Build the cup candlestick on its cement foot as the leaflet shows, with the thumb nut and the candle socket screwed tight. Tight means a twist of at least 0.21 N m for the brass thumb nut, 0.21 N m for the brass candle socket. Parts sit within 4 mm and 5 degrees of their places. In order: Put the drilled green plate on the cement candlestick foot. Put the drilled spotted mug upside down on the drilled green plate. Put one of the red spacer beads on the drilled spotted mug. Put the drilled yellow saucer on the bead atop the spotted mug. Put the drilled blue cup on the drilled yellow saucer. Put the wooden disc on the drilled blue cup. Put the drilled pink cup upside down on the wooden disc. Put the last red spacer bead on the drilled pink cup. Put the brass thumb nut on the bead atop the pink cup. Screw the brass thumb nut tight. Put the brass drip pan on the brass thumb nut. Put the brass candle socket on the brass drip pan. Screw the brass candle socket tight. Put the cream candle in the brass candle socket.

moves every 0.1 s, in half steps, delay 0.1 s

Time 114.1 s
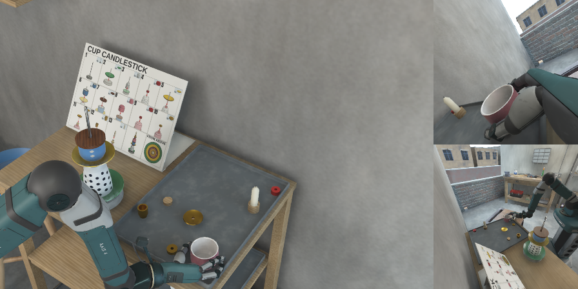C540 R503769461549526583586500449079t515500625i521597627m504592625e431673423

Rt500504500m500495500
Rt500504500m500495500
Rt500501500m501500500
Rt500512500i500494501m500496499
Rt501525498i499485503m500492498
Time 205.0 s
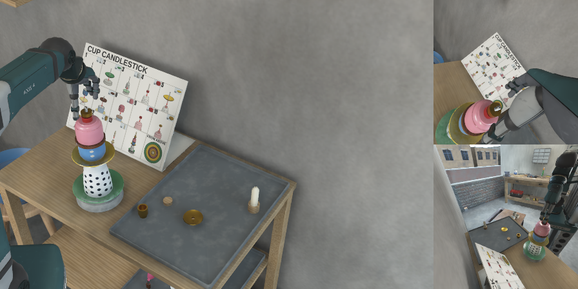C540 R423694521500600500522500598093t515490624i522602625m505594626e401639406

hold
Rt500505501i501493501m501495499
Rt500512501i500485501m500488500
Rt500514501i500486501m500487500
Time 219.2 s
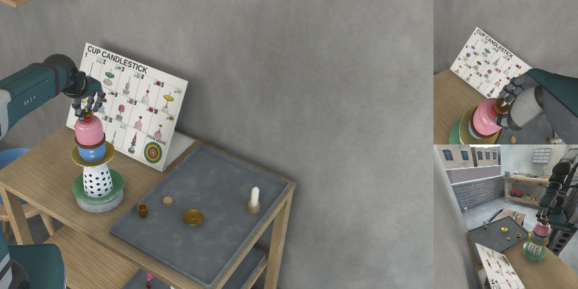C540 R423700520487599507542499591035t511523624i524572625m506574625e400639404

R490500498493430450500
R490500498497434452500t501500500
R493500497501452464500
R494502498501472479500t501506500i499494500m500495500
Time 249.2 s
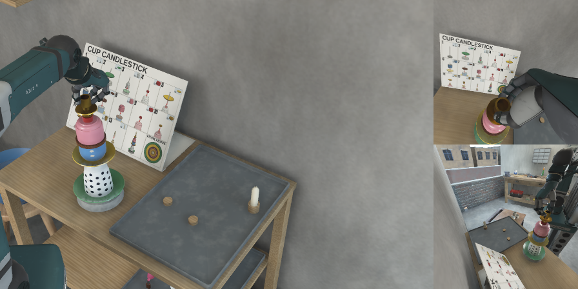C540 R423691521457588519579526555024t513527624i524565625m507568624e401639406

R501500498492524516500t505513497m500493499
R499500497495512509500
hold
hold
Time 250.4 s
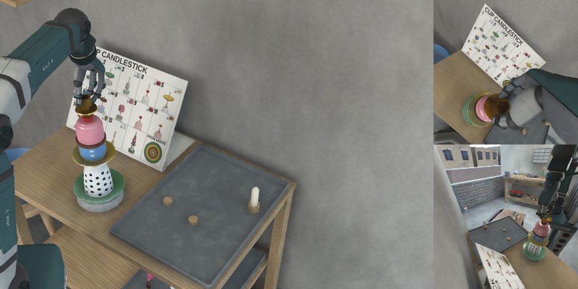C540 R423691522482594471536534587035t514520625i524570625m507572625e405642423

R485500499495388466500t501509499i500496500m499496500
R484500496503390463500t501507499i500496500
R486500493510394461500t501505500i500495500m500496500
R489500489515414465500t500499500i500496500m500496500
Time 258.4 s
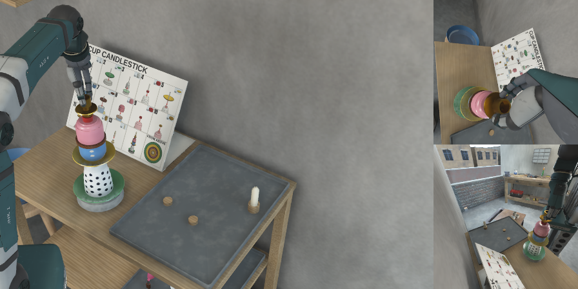C540 R422691522526593473476533591030t515524624i524570625m506569625e404642424

R491500490513414464500t500501500i500497500m500496500
R494502493514444475500t499498500i500497500m500499500
R498500499504488495500t499500500i500501500
R503498503490532515500t500506499i500499500m500498499
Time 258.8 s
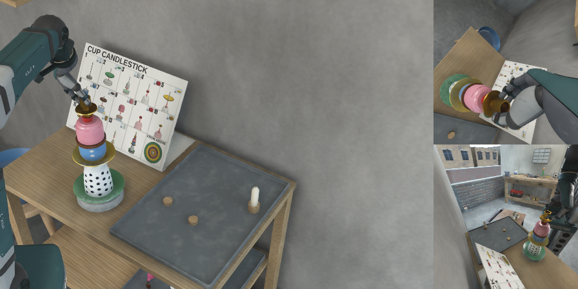C540 R422691521549587496446534577029t515524624i524568625m506567625e402640416

R507498509486572531500t501510498i499497499m500495498
R510500508488598538500t501508499i499497500m500496499
R513500505492608538500t501508498
R515500501497612535500t501509498i500498500m500495499
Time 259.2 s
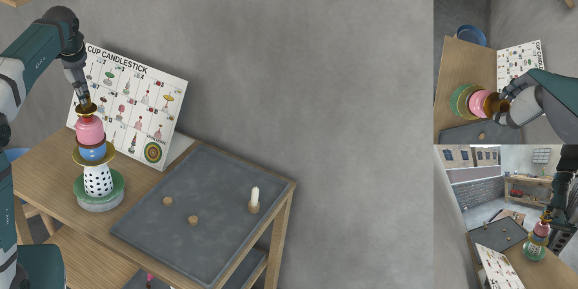C540 R422691522512594467495533594026t515526624i523567625m506567625e404642425

R514502497505614534500t501510497i500498499
R514502492512612532500m500494498
R511502489520612531500
R507502486527606531500t501508499m500495499
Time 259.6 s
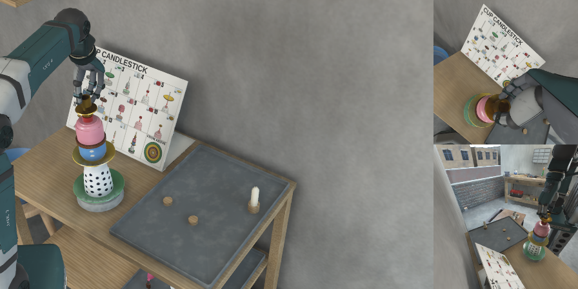C540 R423691522470593480552534578026t514526624i523566624m506568625e405642423

R506502485529586526500t501503500i500500501m500498500
R502504488523558519500t501499500i500501500m500501500
R500502496505512504500t501496500i500503500m500502500
R499502504485468490500t500496500i500504500m500503500
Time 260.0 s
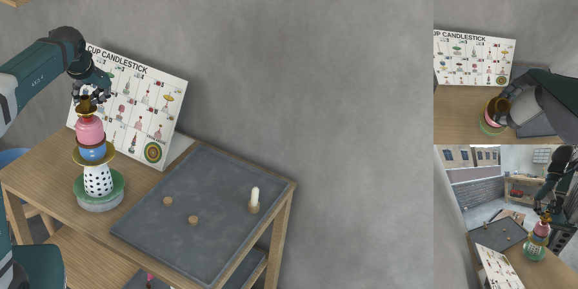C540 R423691521454587517581534548028t514526624i524567625m507570625e402639410

R496502511472428477500
R493500512470404472500t500498500
R490498509475392469500i500501500
R487498506484388468500i500501500
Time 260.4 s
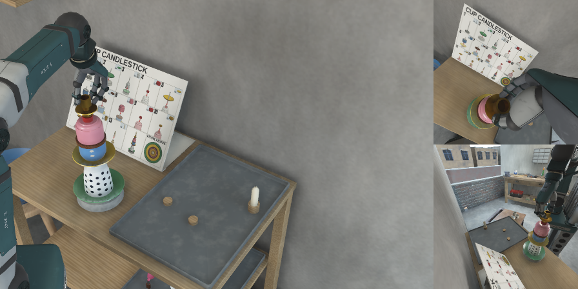C540 R423691521476594474544534583035t514522624i524571625m507573625e405642423

R484500503491386467500t501499500i500502500
R485500501497386467500t501504500i500496500m500495500
R486500497505388463500i500496500
R486502491510394461500m500495500
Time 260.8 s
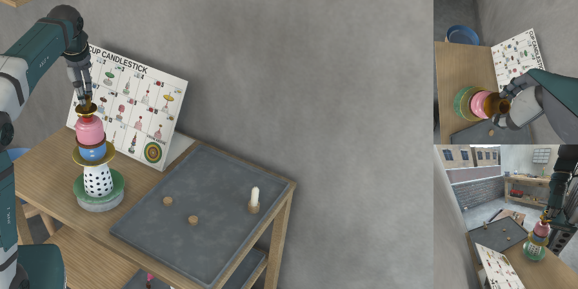C540 R423691522519593469484534593032t515523624i524570625m507570625e404642425

R489502489513414464500t500499500i500496500m500496500
R492502493514444475500t500502500i500499500m500499500
R498500499502488494500t500507498i500497499m500497498
R503498503490532515500t500511498i499496499m500496498
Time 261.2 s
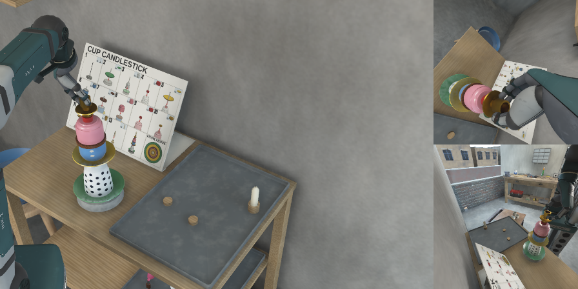C540 R422691521549587497445534577028t516524624i524568625m507567626e402640416

R507498509486572531500i499495499
R510498508488598538500t501510498i499494499m499494498
R513498505492610538500t501511498
R515500501497612535500i500496499m500493498
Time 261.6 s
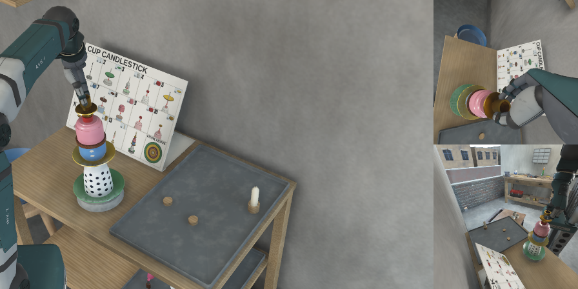C540 R422691522518593469486533593025t515526624i523566625m506567625e404642424

R514500497505612532500
R514500492512614532500
R509502486520612531500t502512497m500494499
R508502484527606531500t502509498i500498500m500495499
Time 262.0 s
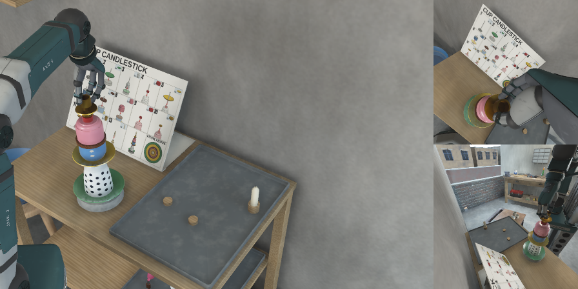C540 R423691522470593480553534578025t514526624i524565625m506568625e405642423

R504502484528586528500t501503500i500499500m500498500
R502504488525560520500t500498500i500501500m500500499
R501502492515532512500t500496500i499503500m500502500
R500502496505510504500t500495500i499504500m500504500
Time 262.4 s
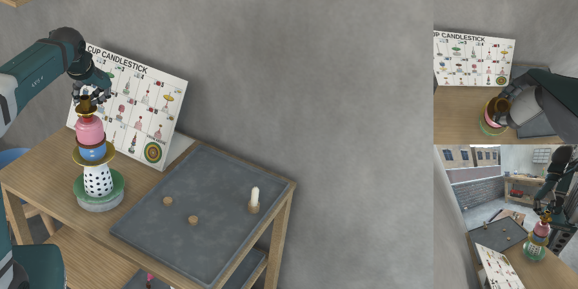C540 R424691521453586519582534546028t514525625i524566625m507569625e402639410

hold
hold
R499498504489480494500i500502500
R497498507478454485500t501500500
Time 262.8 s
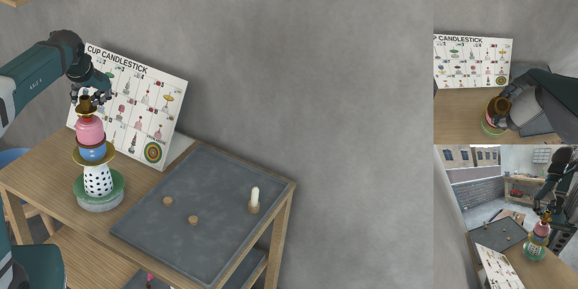C540 R423691521454587516581534548036t514521625i523570625m507573625e402639410

R495500513470426476500i500502500
R493500512473404471500
R490498509478392468500
R486498508482388468500
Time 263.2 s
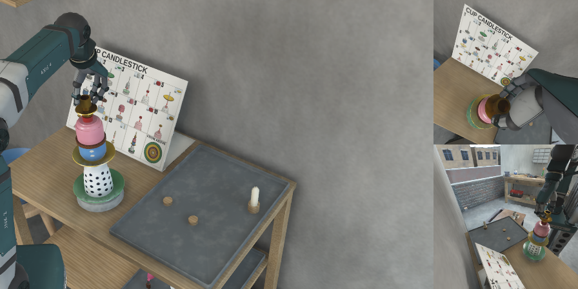C540 R423691521472594479551533579037t515521624i523572625m507573625e404641420

R486500503490388469500
R485502499497388467500t500506500i500496500m500495500
R485500494505388463500
R486500493510394461500i500496500
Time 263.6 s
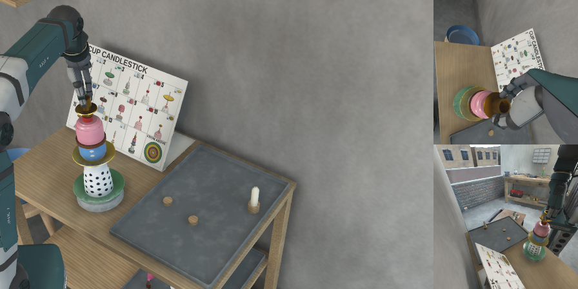C540 R423691521519593470484534593032t515523625i523570625m507570625e404642425

R488500491513414464500t500504500i500495500m500496500
R492502493512444474500t500504499i500499500m500499500
R499500497502488494500t500508498i500497499m500498499
R502498505492532516500t500512496i500496498m500496498
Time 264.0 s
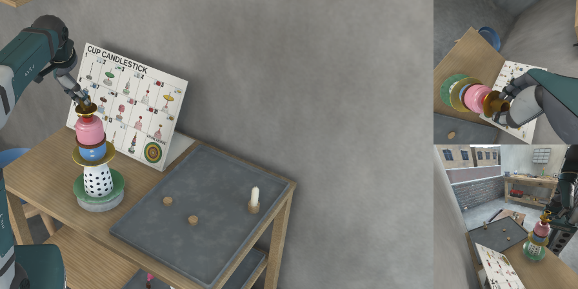C540 R422691521548587495447534577027t516526624i524568626m507568625e402640416

R507498509486572531500t500511497
R512498509486598537500t500512497i499494499m499494498
R512498507492610538500i499496500
R515500501499612536500t501511498m500495499
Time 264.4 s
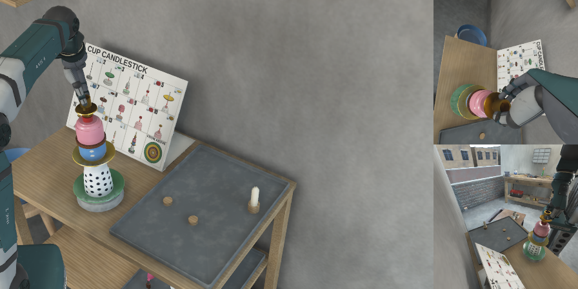C540 R422691522518593469486534593025t515527624i524566625m506568624e404642424

R514500497505612532500t501509499i500499500m500496500
R514500492512612532500t502510498i500498499m500495499
R511502489520612531500t502511497m500494498
R509502486527606531500t501509498m500495499
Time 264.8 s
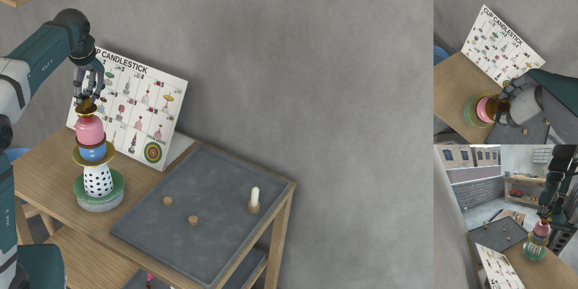C540 R423691522466593486559533573025t514527624i524566625m506569625e404641420

R506502485526586527500t500502500i500500501m500498500
R502504488523558519500t500498500i500501500m500501500
R501502496505512504500t500496500i500503500m500502500
R499502504485468490500t500494500i500505500m500504500
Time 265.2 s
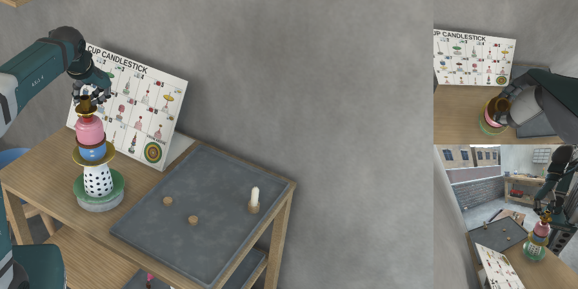C540 R423691521454587517581534548028t514526625i524567625m506571625e402639410

R496502511472428477500t501494500i500506500m500505500
R493500512470402472500t501497500i500504500m500503500
R490498509475392469500m500499500
R486500508484388468500
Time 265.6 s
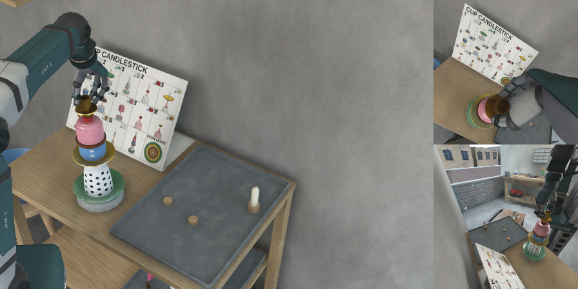C540 R423691521476594474543534583038t515521625i524573625m506575625e405642423

R484500503493386467500
R485498499497386467500t500506500i500496500m500495500
R485500494503390463500
R486502493510396461500t500506500i500496500m500495500
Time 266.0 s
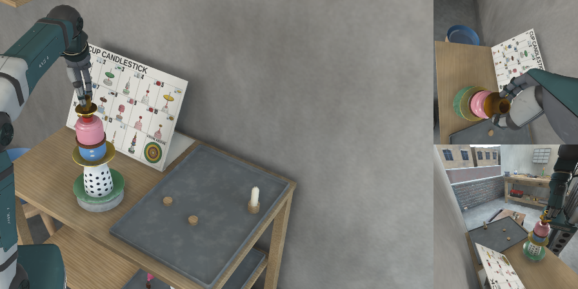C540 R423691522520593469484534593033t515523625i524571625m506571625e404642425

R489500489515416465500t500501500i500496500m500495500
R494500493514444475500i500496500
R498500499502488494500t500504499i500499500m500499499
R502498505490532515500t501509498i499498499m500498498
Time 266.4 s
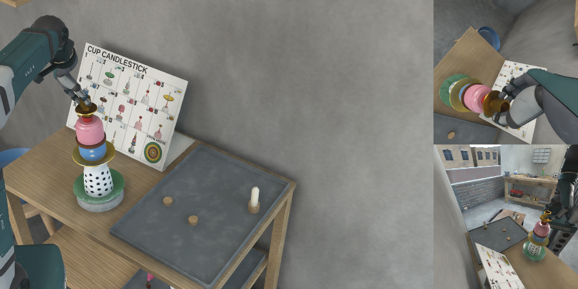C540 R422691521549587496446534577027t515525625i524568626m506567626e402640416

R507498509486570531500t501513497i499496499m500496498
R510498508488596538500t501509498i499497499m500497499
R511498504492610538500t501510497m500497499
R514500503497614535500t502511498m500496499
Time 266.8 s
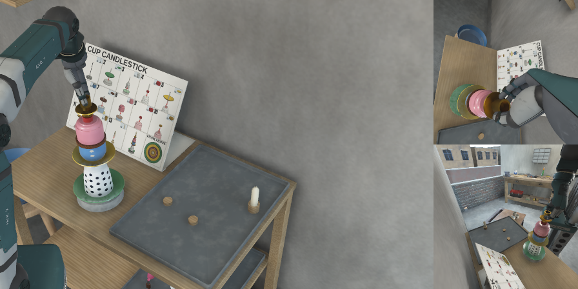C540 R422691522518593469486533593026t514526624i523567625m506568625e404642424

R513500499505614534500t502512497i500497499m500494498
R513500494512614532500
R511502489520614533500i500498500
R507502486527608531500t502509498m500495499
